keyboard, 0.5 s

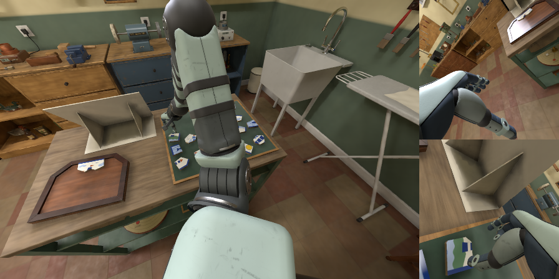R -195 494 484, -2 100 2, -75 -3 66, 39, tips 12 4 105, 12 75 105, 6 36 62, -8 34 55. L -459 292 -341, -1 100 0, 70 1 -71, 81, tips 13 10 103, 18 -89 104, 3 -90 105, -11 -90 102. Base. Head -75 50. Camera 567, 0 77 64, 100 0 0

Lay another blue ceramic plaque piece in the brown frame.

R> d112 f1 w89 k1 q11 index 0 2 0
